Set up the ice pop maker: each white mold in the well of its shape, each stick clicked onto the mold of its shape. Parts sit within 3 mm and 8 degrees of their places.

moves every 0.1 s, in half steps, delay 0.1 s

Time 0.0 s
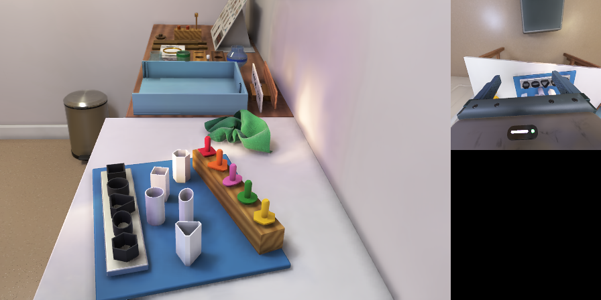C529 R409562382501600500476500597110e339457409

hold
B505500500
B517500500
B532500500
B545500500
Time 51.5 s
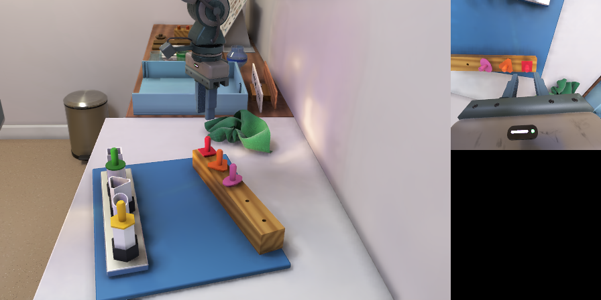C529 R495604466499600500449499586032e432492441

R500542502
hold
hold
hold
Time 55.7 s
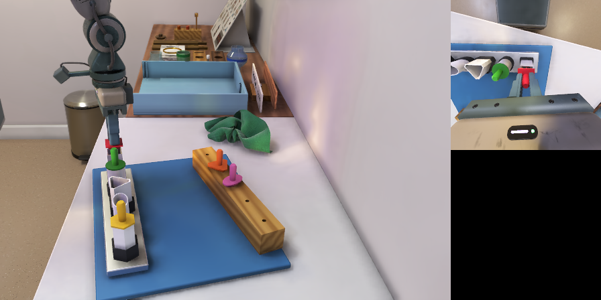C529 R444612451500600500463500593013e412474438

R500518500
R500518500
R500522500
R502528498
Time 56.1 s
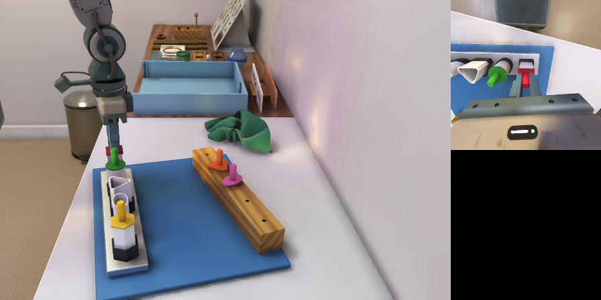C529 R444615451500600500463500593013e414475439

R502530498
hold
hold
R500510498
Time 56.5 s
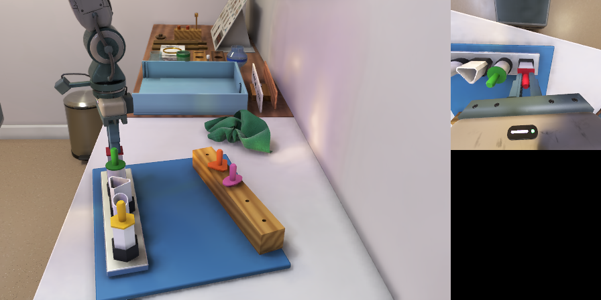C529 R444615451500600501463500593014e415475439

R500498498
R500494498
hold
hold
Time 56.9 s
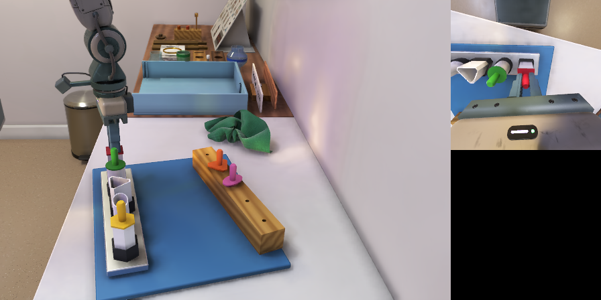C529 R444615451500600500463499593013e414475439

hold
R500502498
R500506498500500500519
hold
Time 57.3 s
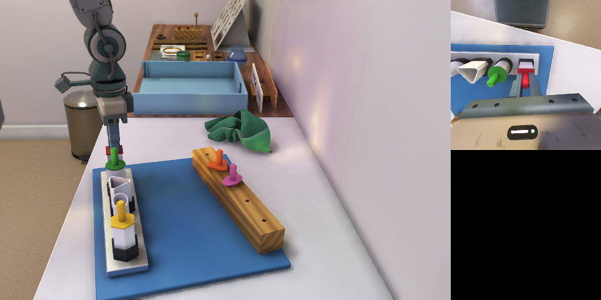C529 R444615451500600501463499593033e414475438

hold
hold
R500496500
R500474500
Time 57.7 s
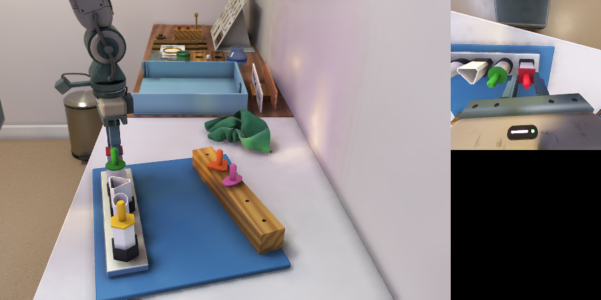C529 R444615451500600501463499593032e414475438

R500446500500498500500
R504420500500496498500
R512412499500494500500
R542432500500494500500
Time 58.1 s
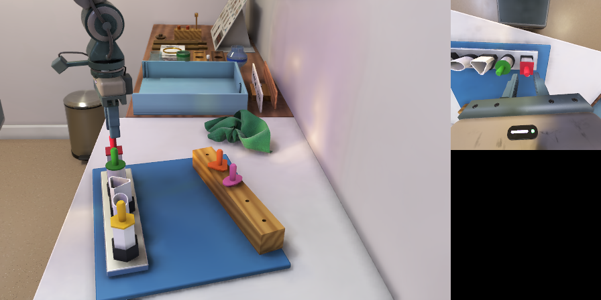C529 R445600451500600501461500592032e402467434

R574460501500494500500
R593484501
R599496501500496500500
R600500501500494500500
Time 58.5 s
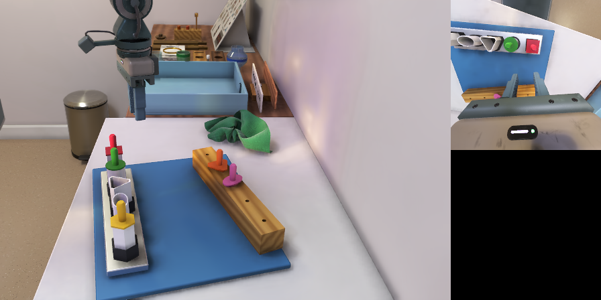C529 R463594451500600500457500590032e408470432

R602502500500494500500
R602502500500494500500
R600500501500494498500
R600502501500496498500
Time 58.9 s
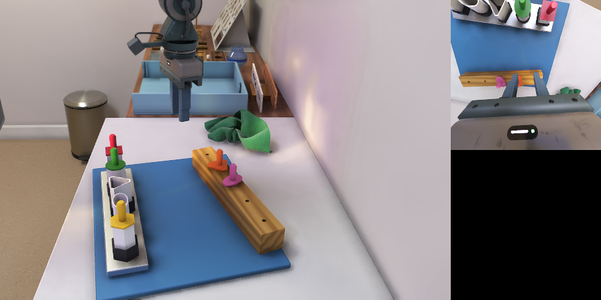C529 R486594451499600500453500588032e421479433

R597508501500496498500
R572540501500494500500
R542572500500494500500
R518580500
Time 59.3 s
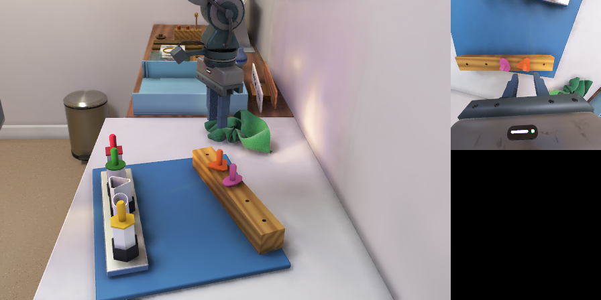C529 R501600451499600500450499587032e431488433

R506564499500498498500
R500534500
R500510500
hold
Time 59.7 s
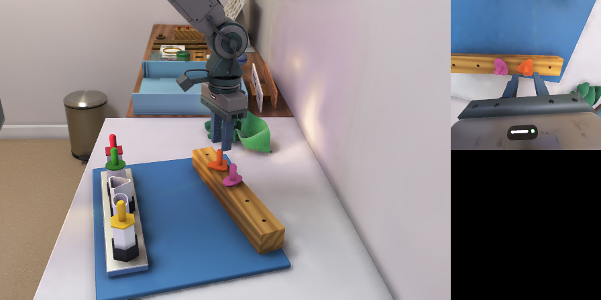C529 R502611451500600500449500586032e437497434

hold
R498524498
R498546498
R500554500
R500548500
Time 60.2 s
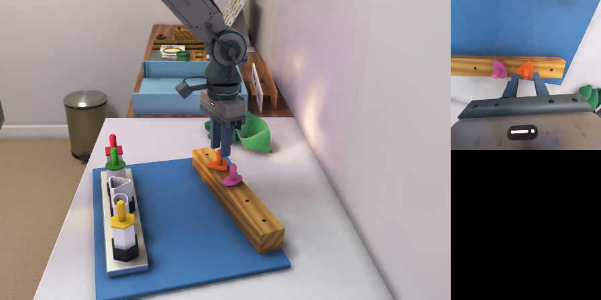C529 R502616451500600500449500586032e438499435

R500530500
hold
hold
R500500500502500500468
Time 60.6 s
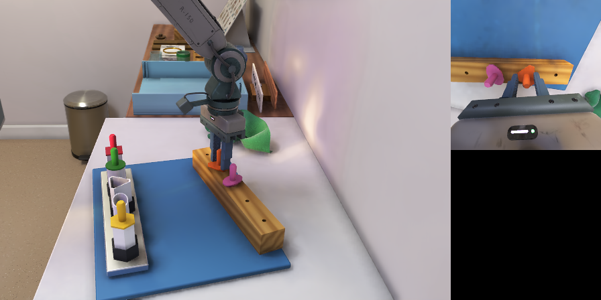C529 R502623451500600500449500586032e441503435

hold
hold
hold
hold
hold
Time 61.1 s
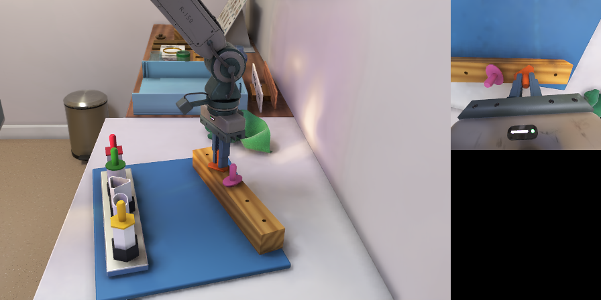C529 R502623451500600501449499586013e441503435

R500472500500504500500
R500442500498512500500
R500418500498520500500
R496410496500526500500
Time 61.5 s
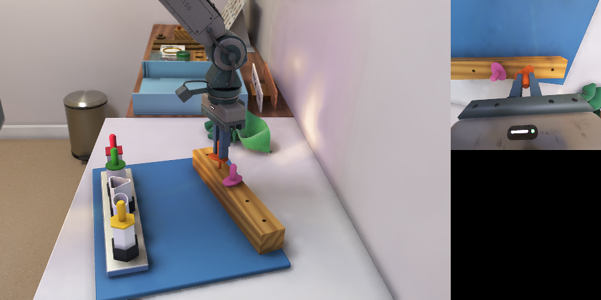C529 R502612451500600500456500590013e437497435

R472422481500528500500
R445444465500528500500
R425468455500528500500
R417484449500528502500
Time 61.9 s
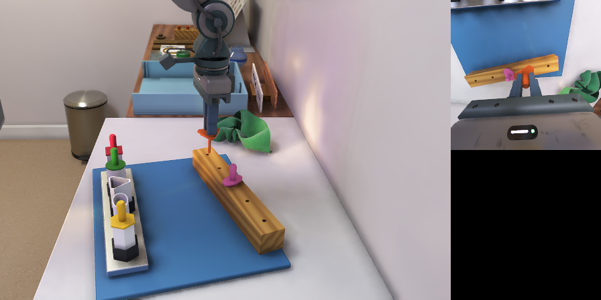C529 R494600446501600500474500597013e429487433

R415494448500530502500
R415498446500530502500
R415500446498528500500
R415500448498528500500
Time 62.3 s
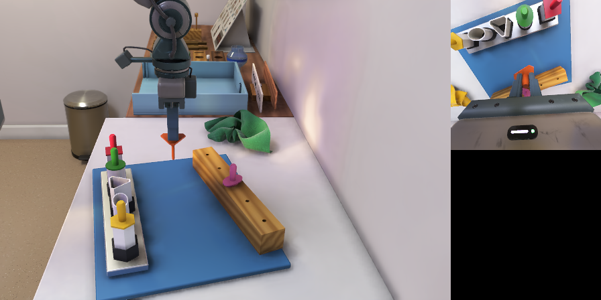C529 R473599433500600500498500600013e415474429

R415502450500528502500
R417506449500528502500
R432512456500524500500
R449514469500518500500
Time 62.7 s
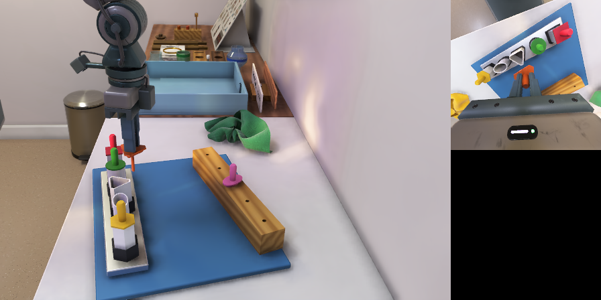C529 R458600423500600500517500599013e408469426

R472510484500510502500
R491504495
hold
R500500500
